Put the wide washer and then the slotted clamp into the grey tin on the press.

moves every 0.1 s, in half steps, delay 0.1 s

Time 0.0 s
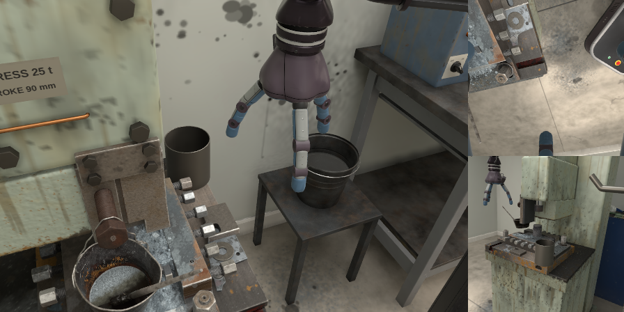C539 R522588365500600500592500460142t500418647i571541647m429541647e547526360

hold
R501500502500510500500
R500500506500526500500
R502500514500550500500
R502500520500574500500
R503500524500590500500
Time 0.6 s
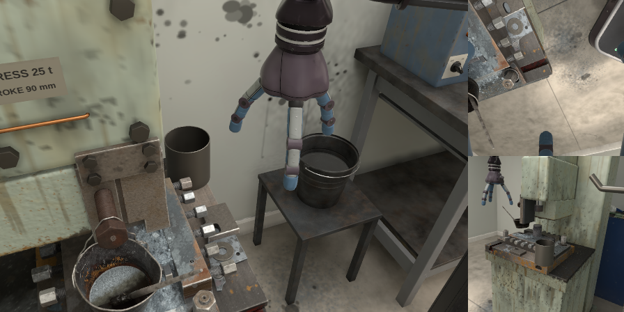C539 R522588367500600500579500439142t500418647i571541647m429541647e547526362

R504500526500596500500
R504500526500598500500
R504500526500598500500
R503500524500590500500
R502500520500576500500
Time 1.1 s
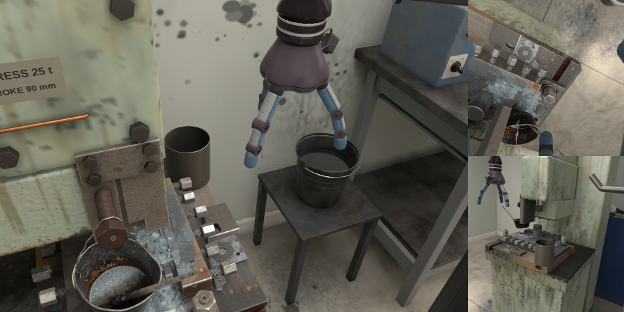C539 R523588372500600500526500403142t500418647i571541647m429541647e547526366

R501500516500558500500
R502500512500544500500
R500500508500528500500
R501500504
hold
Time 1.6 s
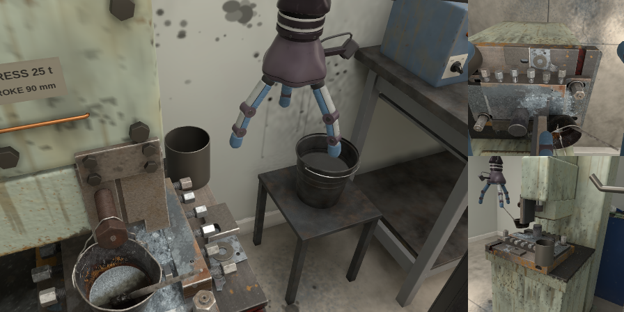C539 R523588376500600500487500401142t500418647i571541647m429541647e548526369

hold
R499500503497502505500t500503500i497499500m503499500
R497498505496502514500t500509500i493496500m507496500
R496496508491502524500t500512500i490494500m510494500
R497492509489500531500t500510500i491494500m509494500
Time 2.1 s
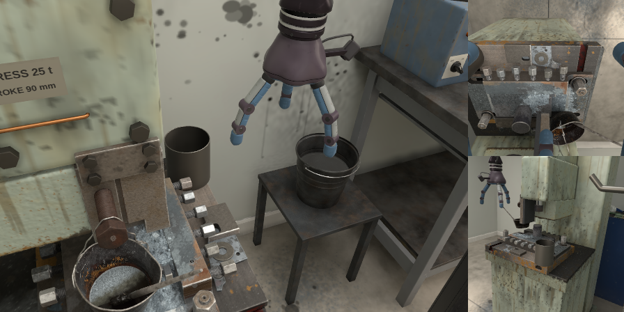C539 R523588376493600498486497401131t500427647i564537647m436537647e551526371

R497488511486500536500t500508500i491495500m509495500
R495484512486502536500t500506500i491495500m509495500
R495482510487502531500t500505500i492495500m508495500
R496482508489502526500t500505500i497498500m503498500
R497486505492500521500t500504500i501500500m499500500
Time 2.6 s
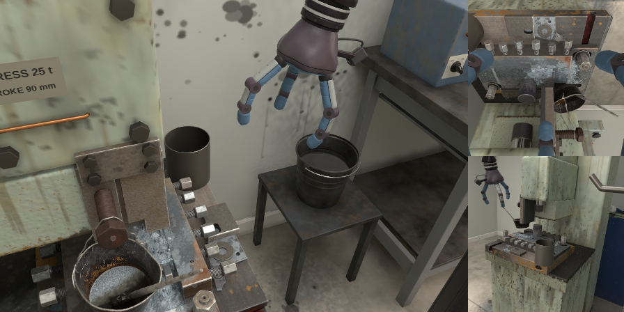C539 R521585378471595488488484402107t500437647i552530647m448530647e561526376

R497488505494500514500i491495500m509495500
Rt500498500i499500500m501500500
R499496503t500503499i499500499m501500499
R500500500501500502500t500511499i489494499m511494499
Rt500502500i501500500m499500500
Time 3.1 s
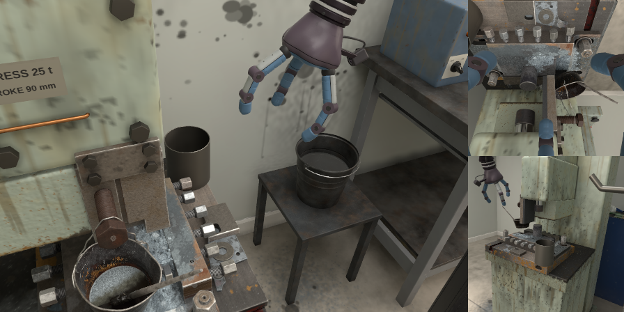C539 R521583379464592485489480403100t500440647i549529647m451529647e566526379

Rt500499500
hold
R499502498
R499510498e499508498
R500520500e500520500
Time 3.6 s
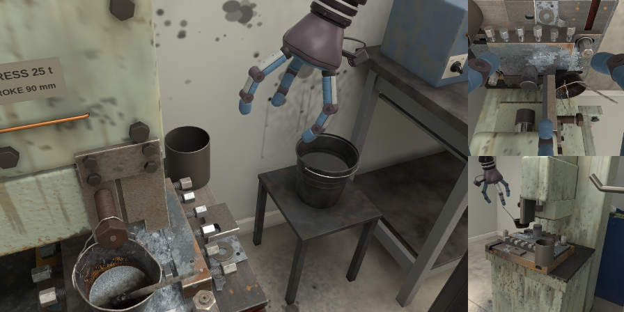C539 R521583379463592486489480403099t500442646i550528647m450528647e567527379

R500530500e500530500
R500540500e500540500
R500550500e497548499
R500560500e496554499
R500568500e493556498
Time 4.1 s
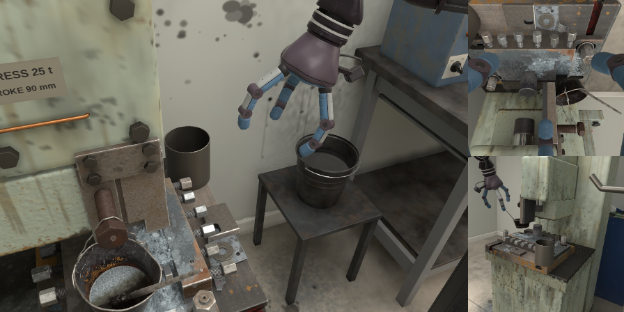C539 R521591379463592486489481403100t500442646i550529647m450529647e566533378

R500568500e493556498
R500568500e496556499
R500568500e497556499
R500566500e498556501
R500564500e500556500
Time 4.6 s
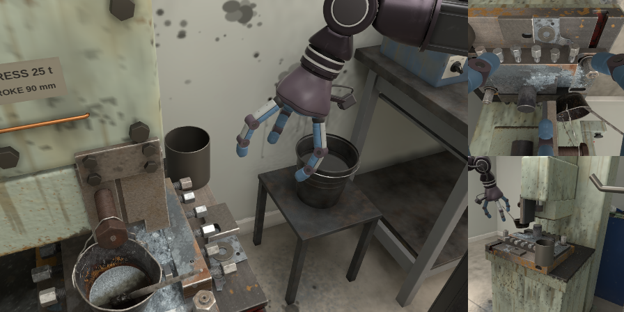C539 R521605379465593486489481402100t500442646i550528647m450529647e566548378

R500564500e500556500
R500564500e500556500
R500566500e498556501
R500566500e498556501
R500566500e498556501
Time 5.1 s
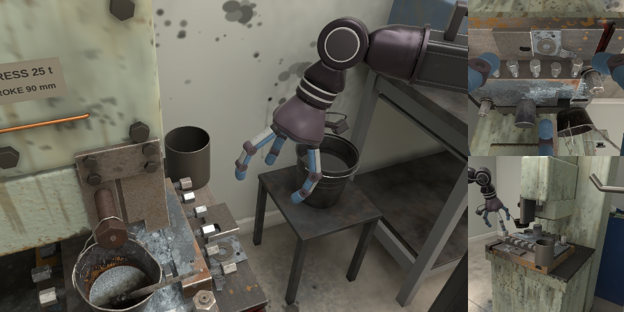C539 R521618379464592486489481402100t500442646i550528647m450529647e566561378

R500566500e500556500
R500564500e500556500
R500568500e497556499
R500566500e498556501
R500564500e500556500
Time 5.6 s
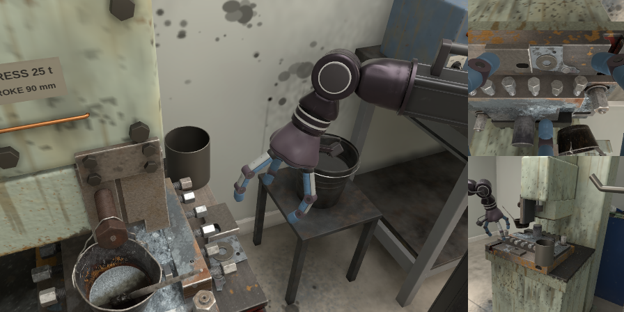C539 R521629379465592486489481402100t500442646i550528647m450529647e566571378

R500566500e500556500
R502566499e500556500
R502566499e497556499
R500566500e498556501
R500566500e498556501
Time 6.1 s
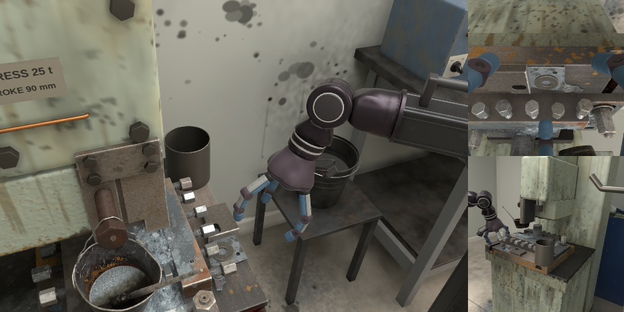C539 R521641379465592486489481402100t500442646i550529647m450529647e566583378

R500566500e498556501
R500562500e500556500
R500554500e505556503
R500544500e505546503
R500530500e503532501
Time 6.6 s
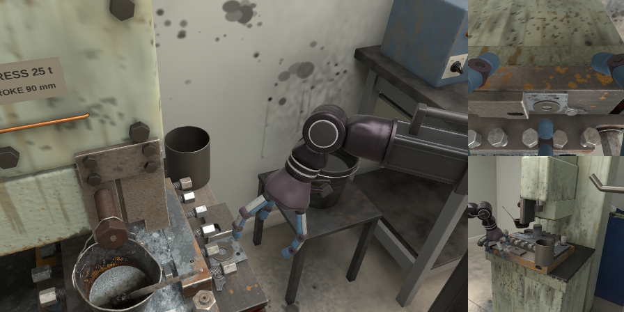C539 R521654379464592486489481402100t500442646i550529647m450529647e566596378

R500514500e500516500
hold
hold
R497500499
R487502493501500497500
R478504490503500495500
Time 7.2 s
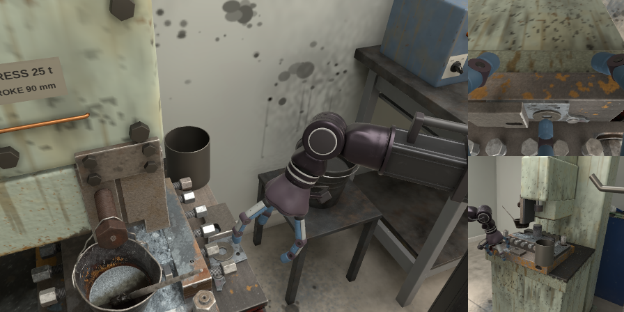C539 R521656379463592486489480403100t500442646i550528647m450529647e566600379

R471506488502500493500
R472506490502500493500
R476504491502500493500
R482504491502500493500
R488506495502500493500
